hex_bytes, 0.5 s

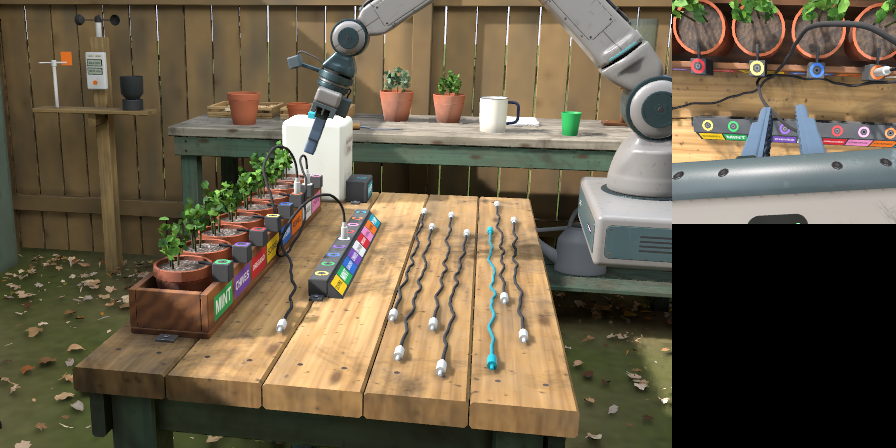R -47 250 1578, -34 94 2, 6 0 100, 23. Base. Camera 487, 0 25 97, 100 -1 0

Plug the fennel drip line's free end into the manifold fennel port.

7CD4247DD73656EBA5C9A800800800
